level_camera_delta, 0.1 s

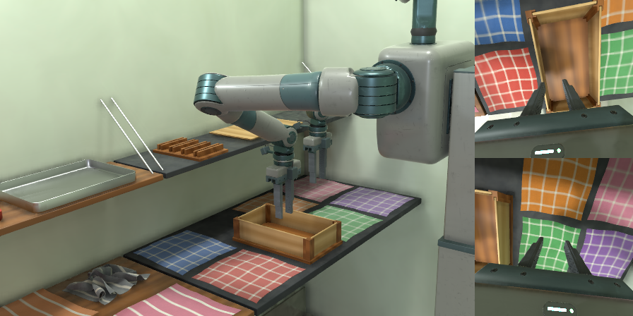R 279 663 2046, 0 100 0, 64 0 77, 55. L 129 680 1746, 0 100 1, 65 0 76, 45. Base. Camera 816, -1 27 96, 100 4 0

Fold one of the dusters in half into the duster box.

R499506499500501500500 L561486521500501500503 B500500500
